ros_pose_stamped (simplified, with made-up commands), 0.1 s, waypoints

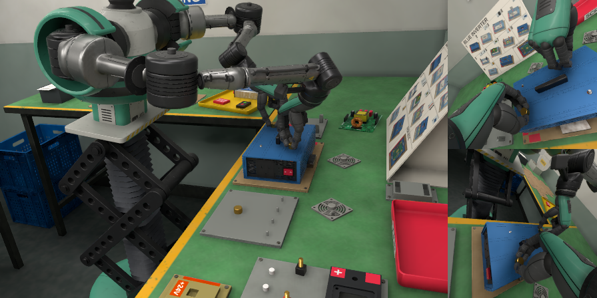R 494 -30 91, 1 0 -100, -73 69 -1, 9, tips 17 34 124, 24 58 124, 6 59 125, -10 42 56, -22 41 51. L 414 109 89, 0 0 -100, -98 -21 0, 9, tips 13 -35 124, 24 -57 125, 6 -60 125, -10 -42 56, -22 -42 51. Base. Camera 670 -930 492, -34 85 -41, 94 34 -8
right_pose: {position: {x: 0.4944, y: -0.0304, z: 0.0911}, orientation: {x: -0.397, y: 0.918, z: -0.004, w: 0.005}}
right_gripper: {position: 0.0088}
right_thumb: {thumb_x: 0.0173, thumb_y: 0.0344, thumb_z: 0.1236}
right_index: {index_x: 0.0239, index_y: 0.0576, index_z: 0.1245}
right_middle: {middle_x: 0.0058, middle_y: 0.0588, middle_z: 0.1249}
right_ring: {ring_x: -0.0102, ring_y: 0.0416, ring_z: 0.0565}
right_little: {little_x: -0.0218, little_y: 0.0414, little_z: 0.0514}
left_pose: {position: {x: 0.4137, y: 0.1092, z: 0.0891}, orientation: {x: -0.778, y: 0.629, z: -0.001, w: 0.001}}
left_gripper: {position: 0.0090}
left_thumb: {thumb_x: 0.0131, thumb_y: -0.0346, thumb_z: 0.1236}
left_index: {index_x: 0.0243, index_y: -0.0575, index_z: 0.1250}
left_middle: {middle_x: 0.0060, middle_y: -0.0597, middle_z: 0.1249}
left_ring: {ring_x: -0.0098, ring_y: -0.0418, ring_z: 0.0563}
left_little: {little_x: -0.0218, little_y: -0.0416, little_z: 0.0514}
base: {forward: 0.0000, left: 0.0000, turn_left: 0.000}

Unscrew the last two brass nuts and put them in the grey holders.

right_pose: {position: {x: 0.4942, y: -0.0281, z: 0.0927}, orientation: {x: -0.685, y: 0.729, z: -0.002, w: 0.001}}
right_gripper: {position: 0.0000}
right_thumb: {thumb_x: 0.0143, thumb_y: 0.0564, thumb_z: 0.1146}
right_index: {index_x: 0.0214, index_y: 0.0474, index_z: 0.1200}
right_middle: {middle_x: 0.0054, middle_y: 0.0470, middle_z: 0.1192}
right_ring: {ring_x: -0.0102, ring_y: 0.0436, ring_z: 0.0555}
right_little: {little_x: -0.0215, little_y: 0.0415, little_z: 0.0509}
left_pose: {position: {x: 0.4147, y: 0.1084, z: 0.0896}, orientation: {x: -0.944, y: 0.330, z: 0.002, w: 0.003}}
left_gripper: {position: 0.0000}
left_thumb: {thumb_x: 0.0179, thumb_y: -0.0569, thumb_z: 0.1149}
left_index: {index_x: 0.0211, index_y: -0.0469, index_z: 0.1205}
left_middle: {middle_x: 0.0057, middle_y: -0.0468, middle_z: 0.1190}
left_ring: {ring_x: -0.0106, ring_y: -0.0424, ring_z: 0.0556}
left_little: {little_x: -0.0217, little_y: -0.0422, little_z: 0.0507}
base: {forward: 0.0003, left: 0.0001, turn_left: 0.000}
